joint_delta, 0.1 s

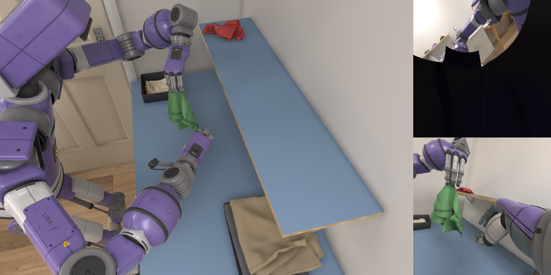R joints 95 63 -92 115 -37 3 135, 492 -62 1015, 14 67 -72, 69 46 56, 28, tips 15 26 124, 21 68 125, 4 68 125, -13 69 122. L joints 97 33 -45 88 -67 104 125, 456 96 1123, -4 -8 -100, 44 89 -9, 0, tips 14 -40 124, 21 -52 126, 4 -50 125, -13 -47 122. Torso joints 451. Base. Camera 416 -625 1700, 13 64 -76, 97 -23 -3

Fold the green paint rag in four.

R393465603500730411326499i500499500m500501500 L498500500500500499499500t502481492i499511496m501505498r500500500 T501 B500500500
